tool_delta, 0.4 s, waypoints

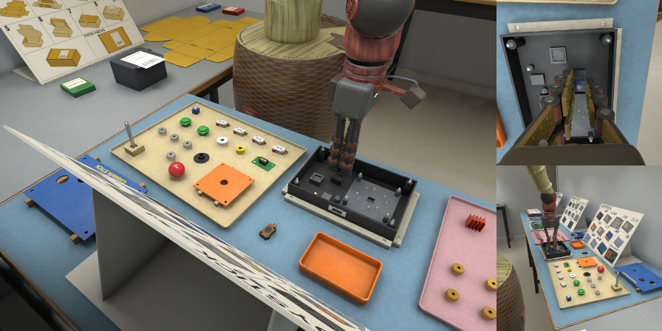R 177 399 457, 1 100 -1, 57 0 82, 14. Camera 457, -1 66 75, 100 1 0

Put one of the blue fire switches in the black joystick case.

R501498514500500500495
